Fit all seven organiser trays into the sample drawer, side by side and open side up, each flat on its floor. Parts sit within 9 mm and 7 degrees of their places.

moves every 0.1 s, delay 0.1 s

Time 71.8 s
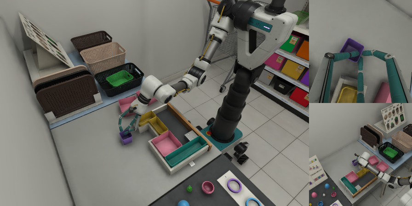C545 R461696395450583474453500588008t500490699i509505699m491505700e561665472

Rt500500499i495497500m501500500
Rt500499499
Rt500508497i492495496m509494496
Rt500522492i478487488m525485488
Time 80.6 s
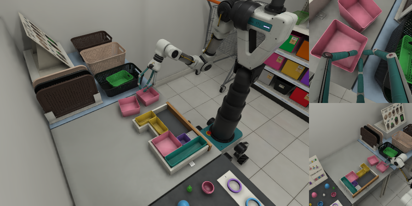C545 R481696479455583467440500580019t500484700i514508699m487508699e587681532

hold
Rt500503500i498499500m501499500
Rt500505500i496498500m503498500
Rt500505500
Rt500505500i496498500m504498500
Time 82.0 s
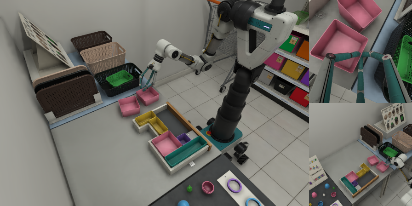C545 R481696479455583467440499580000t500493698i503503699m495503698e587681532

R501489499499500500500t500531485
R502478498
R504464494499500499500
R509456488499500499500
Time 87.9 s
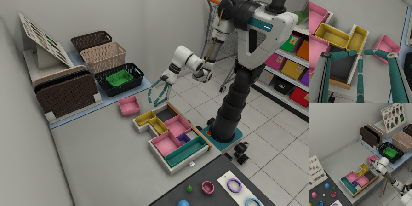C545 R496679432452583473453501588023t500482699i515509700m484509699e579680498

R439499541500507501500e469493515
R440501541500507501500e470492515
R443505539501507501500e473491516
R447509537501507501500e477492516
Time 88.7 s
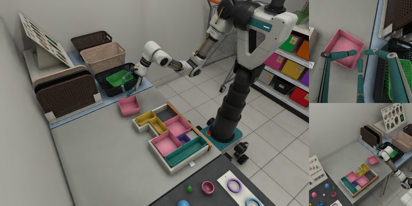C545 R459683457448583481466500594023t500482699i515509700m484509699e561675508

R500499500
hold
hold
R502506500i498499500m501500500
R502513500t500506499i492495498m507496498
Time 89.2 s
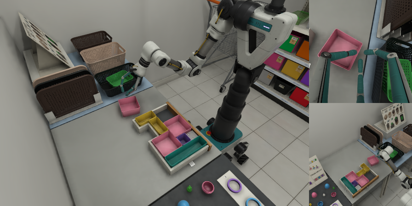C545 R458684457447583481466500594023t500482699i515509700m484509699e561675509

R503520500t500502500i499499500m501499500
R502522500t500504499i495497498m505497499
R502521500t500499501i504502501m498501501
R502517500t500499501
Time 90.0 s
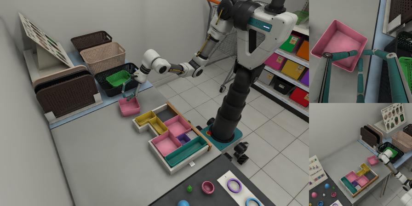C545 R458695458447583481466500594018t500484700i514508699m487507699e566677511

Rt500504500i498499500m502499501
Rt500506500i496498500m504498501
Rt500506500m504498500
Rt500506500i496498500m505497500
Rt500506500i496498500m505497500
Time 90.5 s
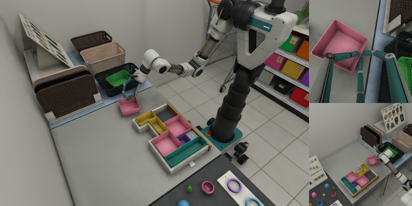C545 R458695458448583481466500594009t500490700i510506699m490505700e566677511

Rt500501500i496497500m505497500
Rt500500499i496497500m500500499
Ri495496500
Ri495496499
Rt500514495i486491493m516490493
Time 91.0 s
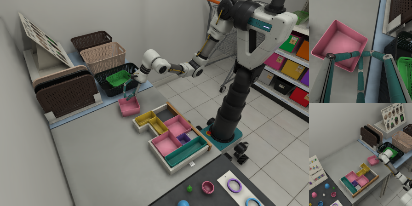C545 R458695458447583481466500594005t500491700i506504700m493505700e566677511

Rt500526489i472483483m531481484
Rt500535482i461476473m541476474
R501497499t500533483i462477474
R502488499m539477475
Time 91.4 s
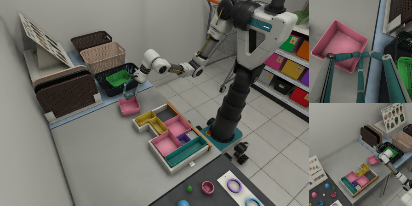C545 R458695458447583481466500594000t500493699i503503699m496503698e566677511

R503477499499500500500e491496499
R509464497498500500500e489495496
R517457495
R531459488499497499500
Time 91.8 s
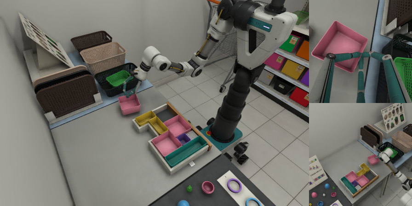C545 R459689457447583480466501594000t500494698i503504699m496504698e564676510

R544466481499493499500
R555480477500491499500e517507495
R561490475500490500500e526510499
R564497474500491500500e530511500
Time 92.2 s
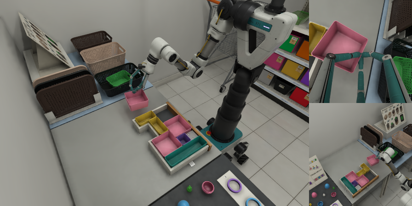C545 R472677451449583476460502592000t500494698i503504699m496504698e566677506

R564500474500491500500e533510499
R561502475500492499500e531509499
R555503477500492499500
R544503481500494499500
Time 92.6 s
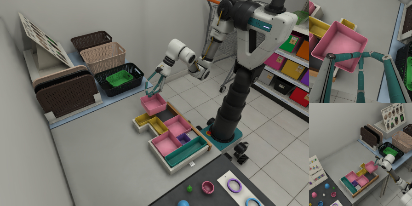C545 R495677442452583471450502587000t500494698i503504699m496504698e578681506

R532502487500495500500
R519501493
hold
hold
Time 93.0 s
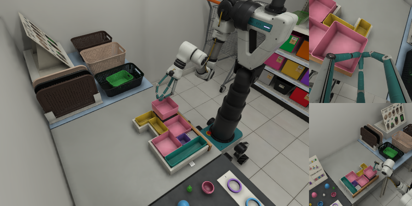C545 R507678437454583468445501583000t500494698i503504699m496504698e585682506

R501499499500500499500
hold
hold
R501501501
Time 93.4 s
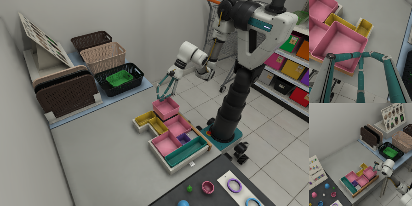C545 R508678437454583468445502583000t500494698i503504699m496504698e585682506

R501505502499501500500
R501510502
R501514501
R501517499e508502513
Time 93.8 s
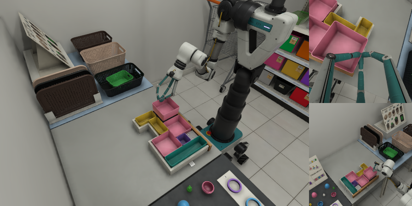C545 R508680437455583468445503584000t500494698i503504699m496504698e587683507

R501520499
R502521499
R502521499
R502518500
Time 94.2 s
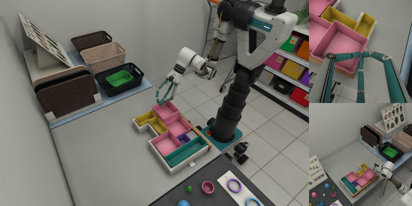C545 R508687437455583468446503584000t500494698i503504699m496504698e590683511

R501514500
R501509500
hold
hold
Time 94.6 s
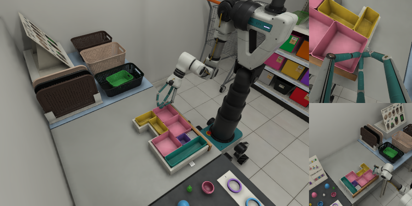C545 R508693437455583468446503584000t500494698i503504699m496504698e593684514

hold
Rt500516493i480487489m521487490
R501500500t500499500i500500501m500500501
Ri501500500m499500500
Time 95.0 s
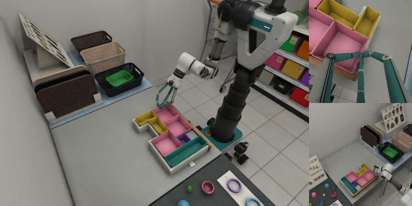C545 R508693437454583468446503584000t500493698i504504699m496504698e593684514

R501499500t500499500i501501500m498501500
R501498500t500500499i500501499
R501496500t500499499i501501499m497502500
R501491500t500491500i508505500m489505501
R501485499t500482501i513507500m482509501
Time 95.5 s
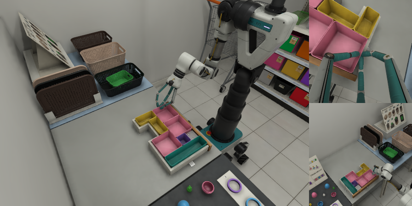C545 R508693437454583468446503584004t500490698i507505699m495505698e593684514

R501477499t500480501i517509500m482509501e487498491
R501471500t500482501i517509500m484508501e482497488
R496461504t500488500i514507500m488506500e474495483
R489453509e466493478
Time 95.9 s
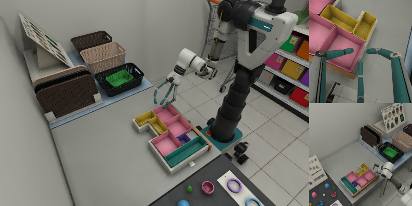C545 R508686437454583468446503584046t500469699i524515699m475515699e590683511

R476452517t500498500m496502500e458490480
R466457524e454488486
R460463529e448485503
R460468530e440480530
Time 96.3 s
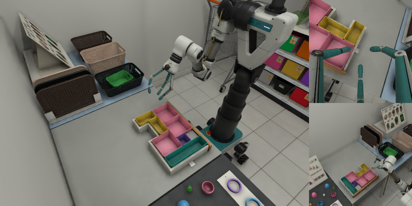C545 R500671442454583467446503584062t500462699i532519699m467519699e577680504

R467474526e445479541
R476480520e458481537
R487488510500500500500e477488521
hold
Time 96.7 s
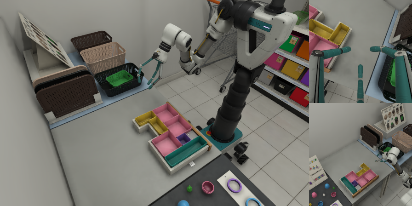C545 R487661451455583468446503584062t500462699i532519699m467519699e558674514

hold
hold
hold
hold
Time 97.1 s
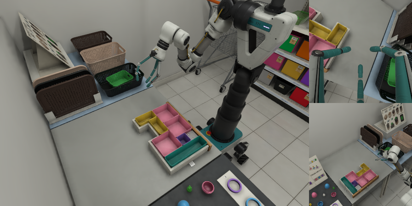C545 R486660452455583468446503584062t500462699i532519699m467519699e555672516

hold
hold
hold
hold
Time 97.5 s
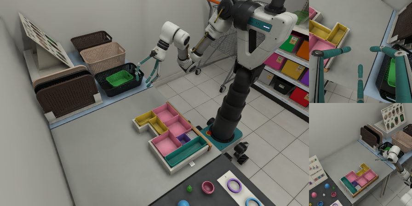C545 R486660452455583468446503584062t500462699i532519699m467519699e556672516

hold
hold
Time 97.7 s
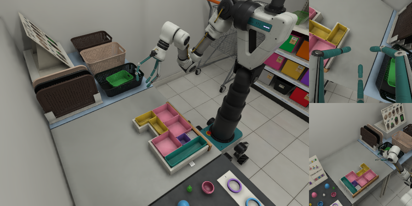C545 R486660452455583468446503584062t500462699i532519699m467519699e556672516

hold
hold
hold
hold
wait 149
done
